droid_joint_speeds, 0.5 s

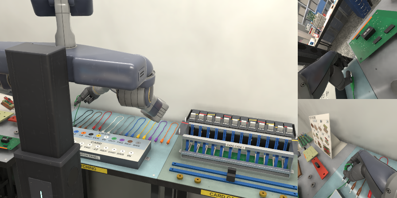R joints -6 57 -63 64 67 -46 48, 476 255 130, -43 64 -64, 89 43 -16, 0, tips 14 37 124, 16 56 125, 7 45 63, -11 43 56, -22 42 51. L joints 83 80 -125 105 97 -88 -163, 206 324 7, 0 -25 -97, 100 0 0, 5, tips 17 -32 107, 18 -62 108, 7 -44 74, -10 -40 66, -22 -39 60. Torso joints 559. Base. Camera -829 -551 787, 88 28 -39, 31 -95 1

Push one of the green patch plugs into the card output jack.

[0.00, 0.00, 0.00, 0.00, 0.00, 0.00, 0.01, 1.00, 0.000, 0.000, 0.000, 0.000, 0.000, 0.000, 0.000, 0.000, 0.000, 0.000, 0.000, 0.000, 0.000, 0.000, 0.000, 0.12, 0.09, 0.17, 0.05, 0.21, -0.01, 0.42, 0.95, 0.000, 0.000, 0.000, 0.000, 0.000, 0.000, 0.000, 0.000, 0.000, 0.000, 0.000, 0.000, 0.000, 0.000, 0.000, -0.002, 0.000, 0.000, 0.000]
